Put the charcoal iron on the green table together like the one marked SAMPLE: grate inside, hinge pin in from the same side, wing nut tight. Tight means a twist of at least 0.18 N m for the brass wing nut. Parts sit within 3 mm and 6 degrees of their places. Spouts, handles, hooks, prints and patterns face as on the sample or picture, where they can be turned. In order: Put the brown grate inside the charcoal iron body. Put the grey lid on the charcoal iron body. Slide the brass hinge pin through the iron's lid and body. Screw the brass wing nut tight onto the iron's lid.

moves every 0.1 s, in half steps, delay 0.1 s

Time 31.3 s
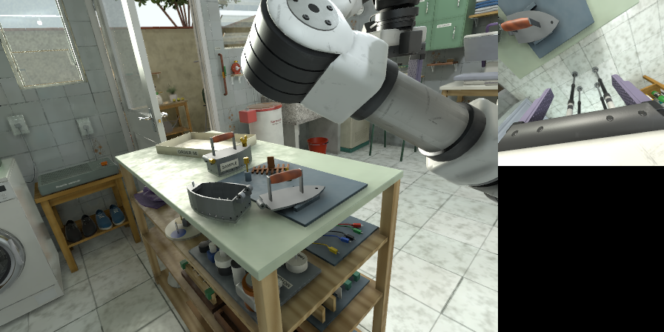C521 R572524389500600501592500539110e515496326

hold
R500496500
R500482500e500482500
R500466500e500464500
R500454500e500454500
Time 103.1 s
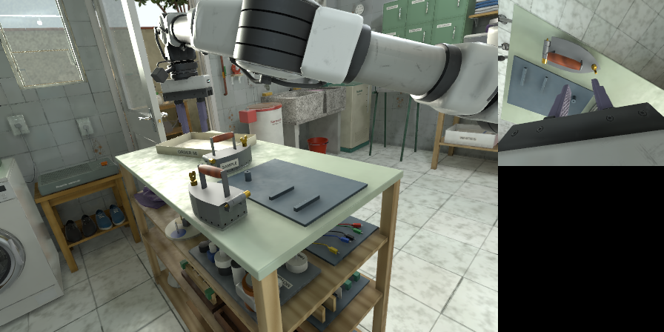C521 R463533414500600500401500517040e512492340

hold
hold
hold
hold
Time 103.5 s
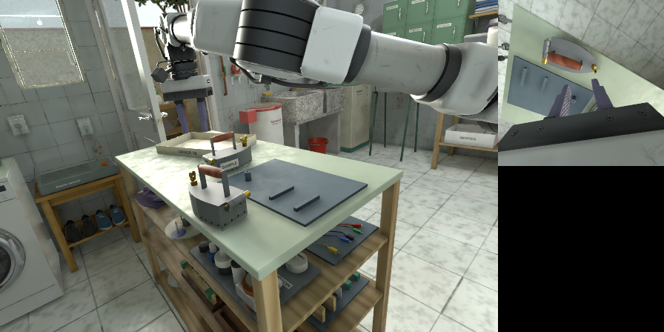C521 R463533414500600500401500517040e512492340

done
